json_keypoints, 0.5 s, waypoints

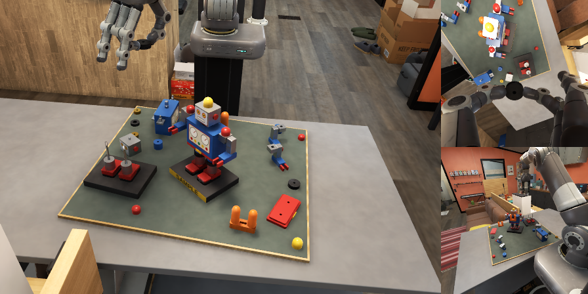R 680 -159 417, -1 0 -100, 83 -56 -1, 29, tips 0 -28 158, 30 95 176, 0 25 160, -30 99 175. Base. Camera 1499 43 752, -80 -1 -60, -4 100 5
{"arm": {"points": [680.9, -158.5, 536.7, 659.5, -144.9, 416.9, 700.3, -172.2, 416.6], "thumb": [0.0, -27.5, 157.8], "index": [30.3, 94.8, 176.3], "middle": [0.0, 24.9, 159.7], "ring": [-30.3, 98.8, 175.0]}, "base": [0.0, 0.0, 0.000]}

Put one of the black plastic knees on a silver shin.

{"arm": {"points": [725.9, -223.3, 466.5, 711.5, -212.1, 346.6, 737.9, -234.5, 346.4], "thumb": [0.0, -24.3, 156.2], "index": [30.3, 94.5, 176.4], "middle": [0.0, 18.1, 157.0], "ring": [-30.3, 98.5, 175.2]}, "base": [-0.1, 0.0, 0.000]}
